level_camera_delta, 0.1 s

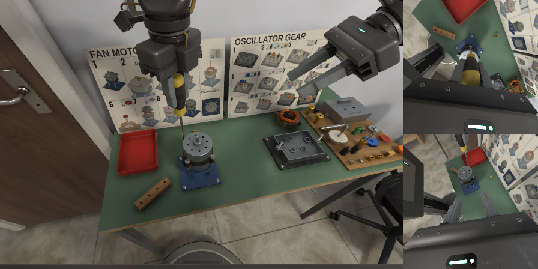R 195 192 298, -71 71 0, 1 0 100, 46. L -52 228 298, 0 100 0, 59 0 81, 29. Base. Head 0 50. Camera 509, 0 77 64, 100 0 0

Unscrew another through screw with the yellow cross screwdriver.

R500500501500500500500 L500502501500430500471
